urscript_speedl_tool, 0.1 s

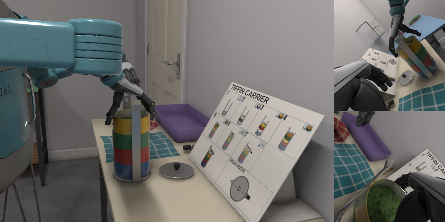R -105 274 879, 0 100 -2, 82 1 57, 96, tips 16 -21 118, 21 120 116, 4 115 121. L -141 246 1134, 16 97 -20, -61 26 75, 60, tips 15 -9 125, 21 -84 125, 4 -84 125. Base. Camera 1232, 0 27 96, 100 -2 0

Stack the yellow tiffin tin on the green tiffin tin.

speedl(in_tool([0.000, 0.000, 0.000, 0.00, 0.00, 0.00]), a=5) # right
rq_move(0) # right
set_thumb([0.000, 0.000, 0.000]) # right
set_index([0.000, -0.011, 0.012]) # right
set_middle([0.000, 0.000, 0.000]) # right
speedl(in_tool([0.000, 0.000, 0.000, 0.00, 0.00, 0.00]), a=5) # left
rq_move(94) # left
set_thumb([0.000, 0.000, 0.000]) # left
set_index([0.000, 0.000, 0.000]) # left
set_middle([0.000, 0.000, 0.000]) # left
set_base([0.000, 0.000, 0.00])
